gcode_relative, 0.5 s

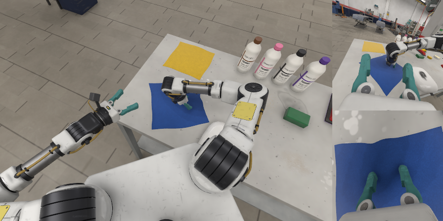R 423 -271 17, -3 -49 -87, -100 7 0, 49. L 380 4 237, 46 -88 -7, -89 -46 2, 72. Camera 4 -21 773, 47 -15 -87, -31 -95 0

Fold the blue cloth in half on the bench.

T1 G91 G1 X12.3 Y28.9 Z0.0 A0.0 B0.1 C1.4 S49.0
T2 G91 G1 X0.2 Y0.3 Z0.0
